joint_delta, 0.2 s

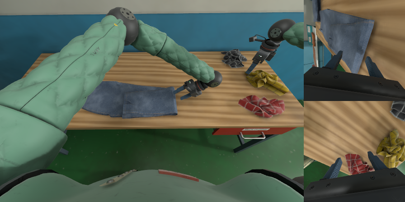R joints 101 75 -112 102 90 -79 -18, 711 -575 1002, 0 0 -100, 71 -71 0, 79. L joints 90 -11 -122 83 97 -105 93, 619 -172 871, 0 74 -67, 0 -67 -74, 70. Torso joints 747. Base. Head 0 54. Camera 137 -9 1496, 58 0 -82, 0 -100 -1

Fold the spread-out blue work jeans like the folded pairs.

L492501495496493505499500 B500500500 E501500
